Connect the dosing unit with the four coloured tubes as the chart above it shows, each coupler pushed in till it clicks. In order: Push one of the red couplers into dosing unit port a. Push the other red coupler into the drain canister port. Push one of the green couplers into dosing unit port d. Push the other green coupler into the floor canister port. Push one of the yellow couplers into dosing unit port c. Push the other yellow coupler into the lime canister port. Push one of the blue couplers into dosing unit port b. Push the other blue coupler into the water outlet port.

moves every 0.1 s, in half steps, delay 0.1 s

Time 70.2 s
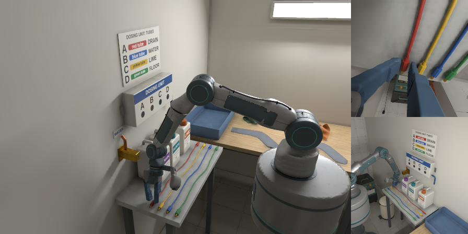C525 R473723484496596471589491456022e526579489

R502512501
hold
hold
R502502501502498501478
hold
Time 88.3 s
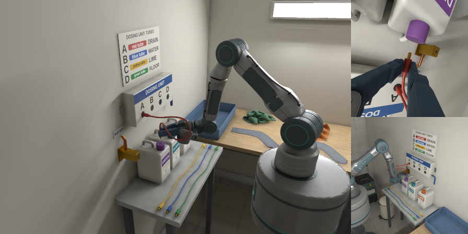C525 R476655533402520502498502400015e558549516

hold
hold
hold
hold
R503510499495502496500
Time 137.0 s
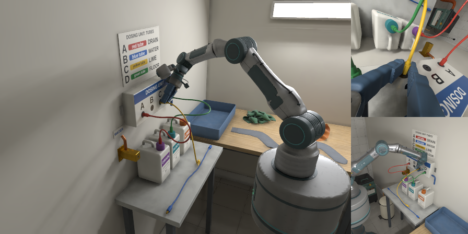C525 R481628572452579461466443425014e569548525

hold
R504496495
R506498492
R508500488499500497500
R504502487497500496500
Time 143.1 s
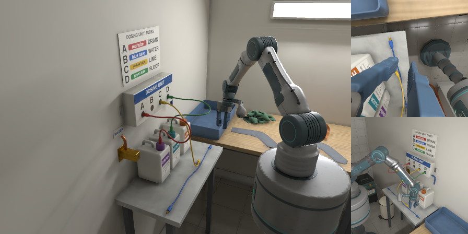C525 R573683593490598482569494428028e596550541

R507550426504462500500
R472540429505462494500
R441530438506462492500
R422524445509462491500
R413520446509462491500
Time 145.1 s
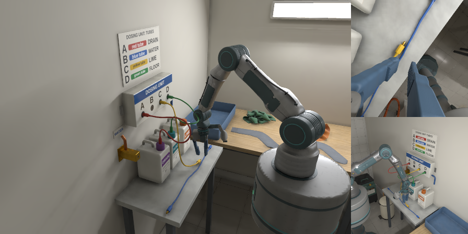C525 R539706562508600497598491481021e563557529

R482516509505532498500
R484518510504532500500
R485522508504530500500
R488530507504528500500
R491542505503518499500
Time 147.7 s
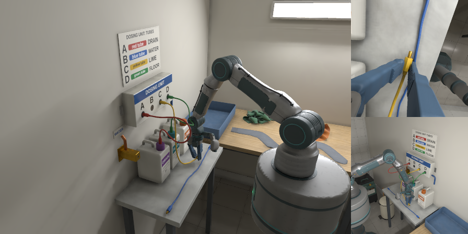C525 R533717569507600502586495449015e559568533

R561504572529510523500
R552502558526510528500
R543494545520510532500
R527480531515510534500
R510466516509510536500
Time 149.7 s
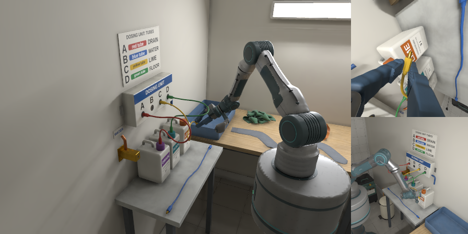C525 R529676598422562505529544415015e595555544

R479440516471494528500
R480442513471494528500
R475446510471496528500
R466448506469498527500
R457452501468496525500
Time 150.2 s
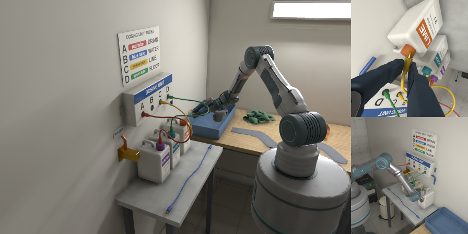C525 R523662602410541488524527407015e597562549

R448456497467496522500
R444464495468498520500
R452488494472498516500
R465510494481498511500
R483514494490500506500
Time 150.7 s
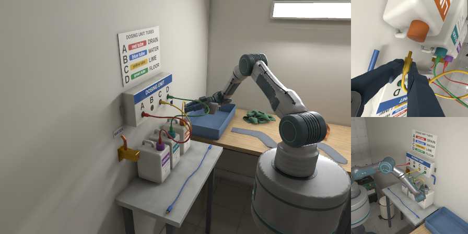C525 R510653603405521477524504403015e592572553

hold
R502496496
hold
hold
R502498496499500502500
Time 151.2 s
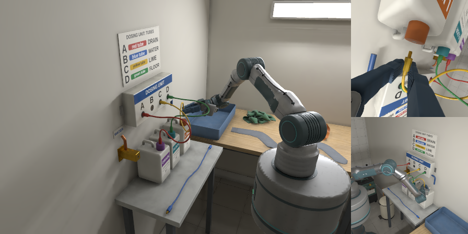C525 R508655603404517476524500403015e590576554

hold
hold
R498506495497500501500
R496516494496500500500
R497520496496500500500
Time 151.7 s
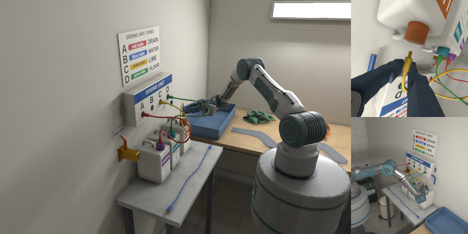C525 R508656602404516476524500403015e590577554

R499516497
R502516496
R502514496
R502514496
R502514496501500498500
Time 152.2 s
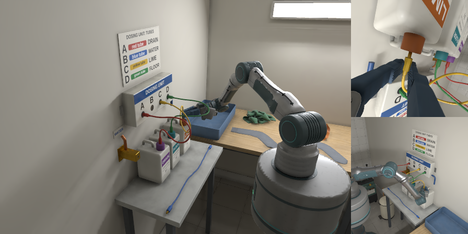C525 R507661602404516476524498403015e589581555

R500518496
R500520496
R500522496499500497500
R499530497
R499536497499500493500
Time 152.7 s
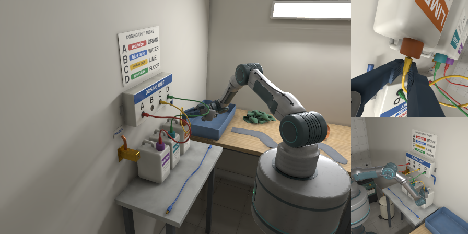C525 R507663602404515476524499403015e589584556

R497538496
R498542495
R498544495
hold
R497542496
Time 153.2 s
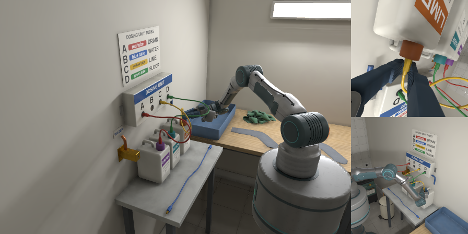C525 R507664602404514476524500403015e589586557

R498530495
R498516495496500494500
R500504496497500496500
R500496496
R500494496
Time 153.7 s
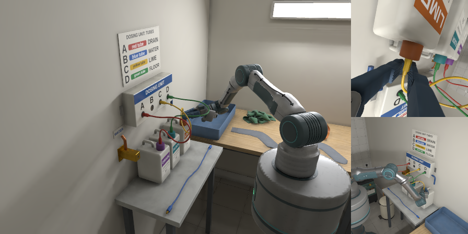C525 R507664602404515476524498403015e589585556

hold
hold
R500494496500500500513
hold
hold
hold
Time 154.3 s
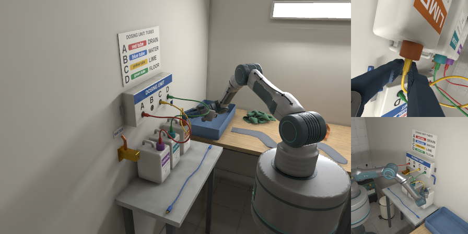C525 R507664602404516476524497403015e589584556

hold
R502494496
hold
hold
R516490499
R541476502
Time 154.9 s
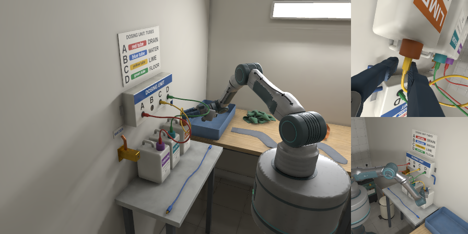C525 R507664602404516476524497403028e589583556

R558474495506504496500
R558488477517508488500
R543512452527510482500
R525532434531510477500
R510548420530508475500
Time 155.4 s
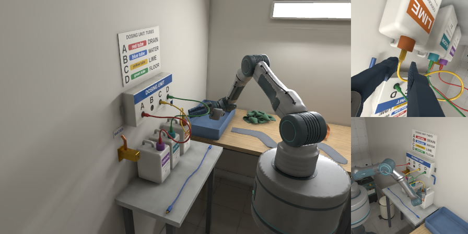C525 R519662599405524483519506402028e595570553

R502554410527506471500
R496556403526504468500
R490556397525504468500
R487556394523502467500
R485556393521500466500
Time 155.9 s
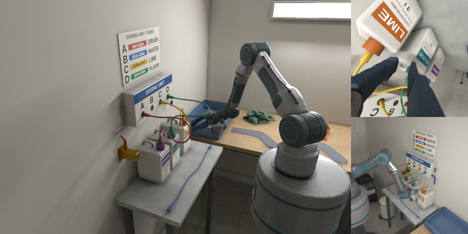C525 R519676576413549498517526405028e589556543

R487550394520496463500
R492548394518494462500
R496540394517490464500
R500538391517488464500
R500532389515484465500
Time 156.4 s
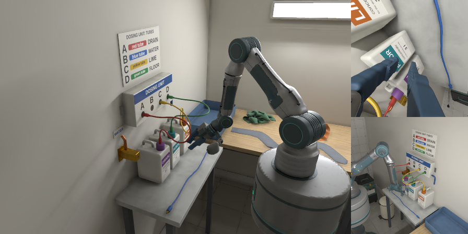C525 R517689549432573506530535411028e573548528

R503528384515482465500
R504520382514480467500
R503514379512480470500
R497510378510480474500
R487504380511480477500
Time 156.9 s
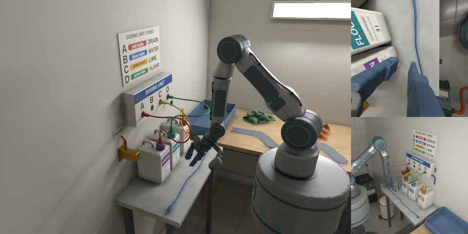C525 R518696520455589508554534423028e557544507

R475498381510480480500
R471492381506482483500
R467492384503482486500
R466492386499484484500
R464496391494484481500
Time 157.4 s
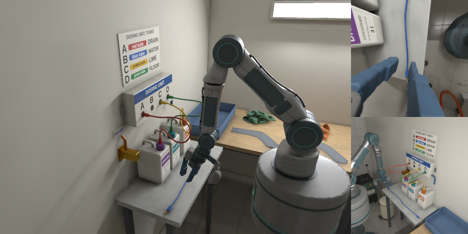C525 R512696490470595509572529436028e548540480

R465498398487482476500
R468502424481482475500
R469500454474484476500
R468498475468484480500
R469502496463484484500
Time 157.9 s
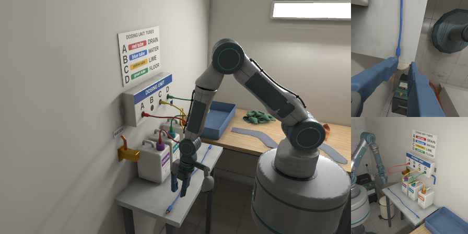C525 R504697468489599495584506446028e544542469

R471514508467486491500
R479532512476490495500
R489536508486494497500
R497522505493498501500
hold
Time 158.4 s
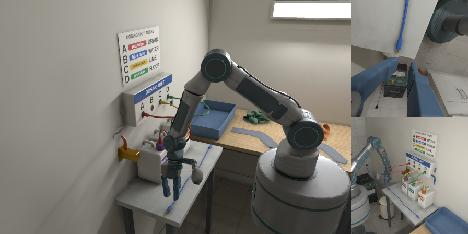C525 R497702467500596470589486457028e536553479

hold
hold
hold
hold
R503498504
hold
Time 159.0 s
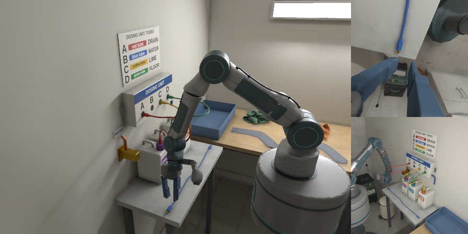C525 R497703468499595469589487457028e536554480

hold
R504498502
hold
R502498501500500500494
R496514509
R490534522
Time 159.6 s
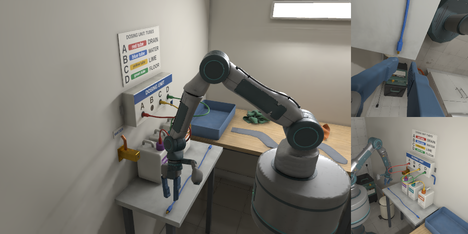C525 R497703469500595470589487457028e536554480

R487554527499500497500
R488564525
R492564516500502500500
R497558507
R501542503
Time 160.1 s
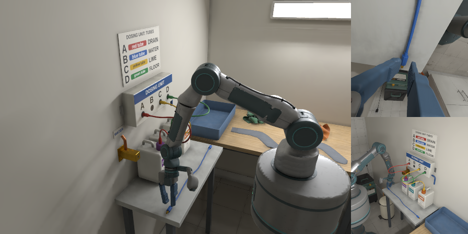C525 R493718474501595469589485457022e530567485

R502528501
R503518499
R503514499
R502508501
R502504501
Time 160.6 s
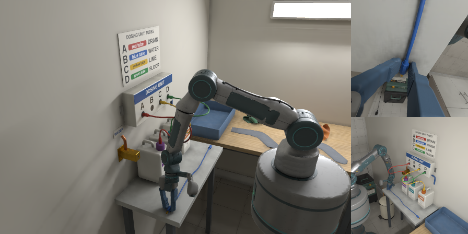C525 R494724474500595469589486456022e527573485

hold
hold
R502504501500500500478
hold
hold
hold
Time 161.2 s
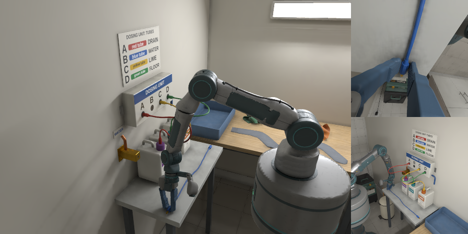C525 R494724474501595469589485456022e527574485

hold
hold
hold
hold
R502492501
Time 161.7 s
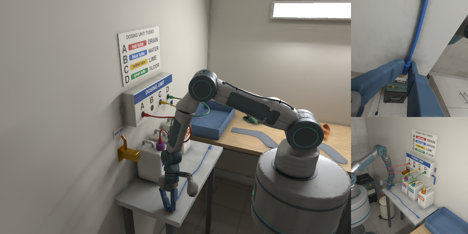C525 R494724474501595469589485456014e527574485

R502464501
R496436489502502501500
R487422463505510498500
R476422435509518495500
R467424422511524496500
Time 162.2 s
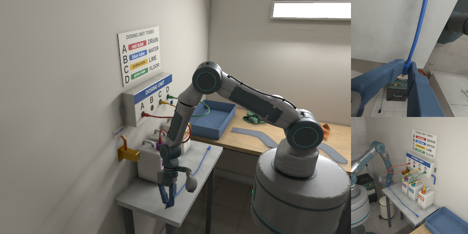C525 R491713469500596472587486452014e530565482

R466418428508526497500
R472404448503530499500
R477390478496530500500
R486384506491530500500
R491384527488528501500
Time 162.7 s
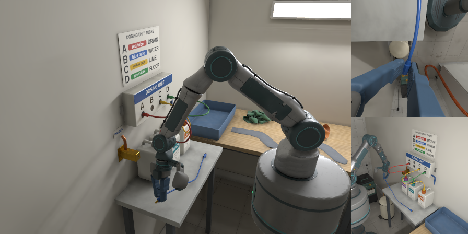C525 R484689456495597476572487432014e539548468

R495386538488526501500
R497388543488524501500
R495388547489526499500
R493390550489528499500
R491392551489530499500
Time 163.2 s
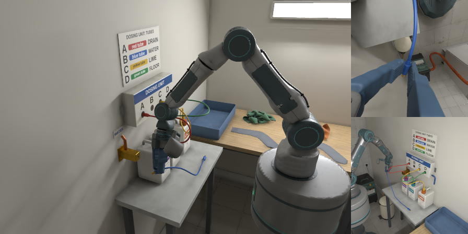C525 R481661466488594468554479418014e554533474

R491394556489530499500
R492398563489532499500
R495402571489532499500
R500410578487532500500
R504414584487532500500
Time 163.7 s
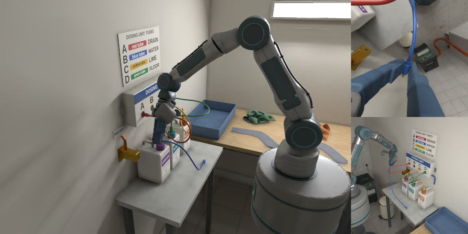C525 R478635482479591464529471409014e568525479

R508422588486532502500
R513428593486532502500
R515436598487532500500
R516448605487532500500
R516468610487534498500
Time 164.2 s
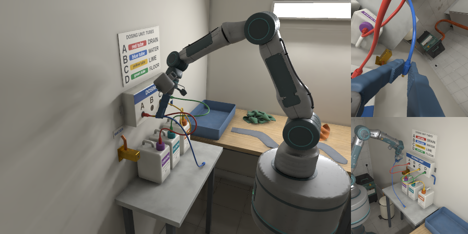C525 R480616506467586460503459409014e576522487

R515492612487536498500
R516516610486536497500
R516540605484536497500
R512558599486534497500
R503560586487530498500
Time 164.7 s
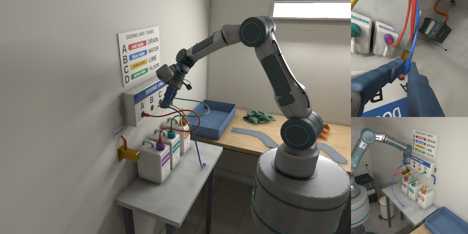C525 R484619535457581460474447419014e577526500

R486544565491520500500
R478524541497512501500
R485508517
R495500502
R502498496500500500500
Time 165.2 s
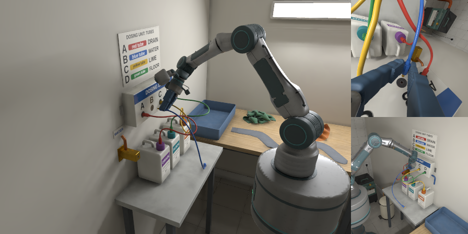C525 R481628548452579462464443426014e572534510

R502498496
hold
hold
hold
R501496494
R502496492
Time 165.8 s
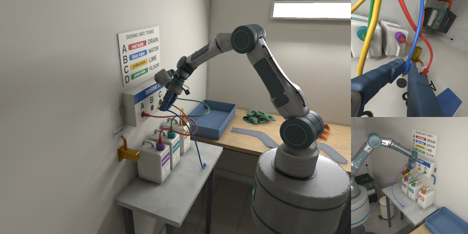C525 R481628547452579462464442427014e572534511

hold
hold
hold
R484496506502498501500
R470496512502494501500
R467498513
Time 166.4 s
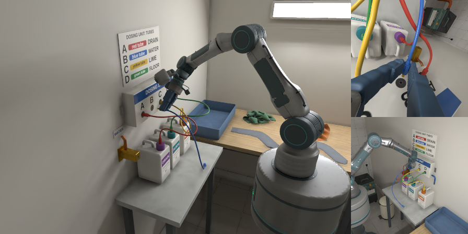C525 R480628547452579462464443426014e572535511

R478498509501498503500
R487496505
R488494503501502503500
R485496504
R484498506
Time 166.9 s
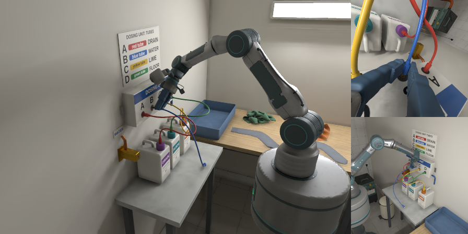C525 R474628550452579461467443425014e568539513

R483498507
R483498507
R478498509503502504500
R475498510
R469498514504504506500
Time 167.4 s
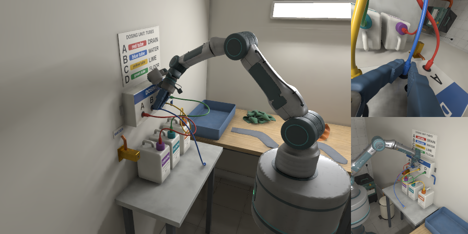C525 R471628551452579461466442425014e565542515

R463498517
R460498518
R464500516
hold
R466498515
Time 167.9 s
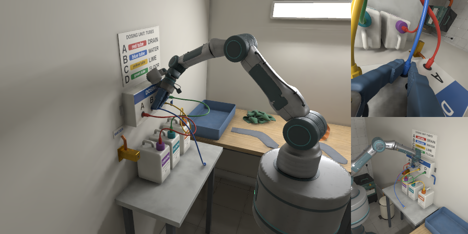C525 R470628552452578461466442426014e563545516

R477498511
R488498506503502504500
R498498499504500502500
R507498495
R507498495502500501500
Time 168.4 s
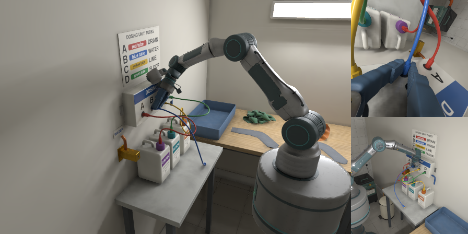C525 R470628552452578461466442426014e564543515

R507496495
hold
hold
R507496495501500498514
hold
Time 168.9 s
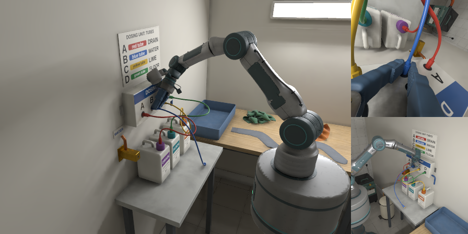C525 R470628552451578462467443425014e566541514

hold
hold
hold
R501500498
R511488501
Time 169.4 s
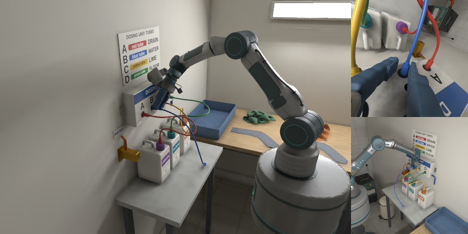C525 R471628551452579462466443425028e566541514

R531468504
R560452500502496501500
R589454490504492500500
R605472475510484498500
R611492463513478495500
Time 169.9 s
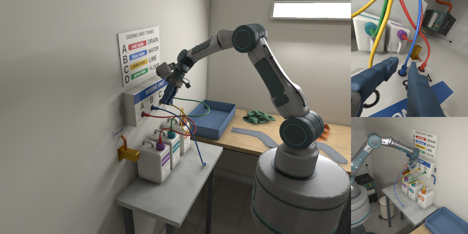C525 R485620551453580462469445423028e574534511

R609510455514474494500
R609518453514472494500
R609520453514472494500
R611518454514472494500
R611516454514472494500
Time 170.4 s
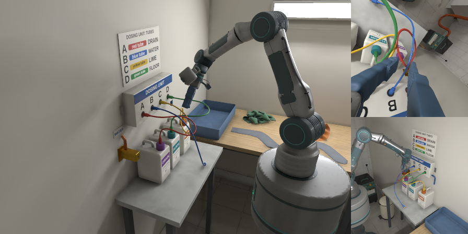C525 R512623541464586463486456411028e587522501

R612516457514474494500
R613516455512474494500
R613514455512474494500
R611514454512474494500
R610516456512474494500
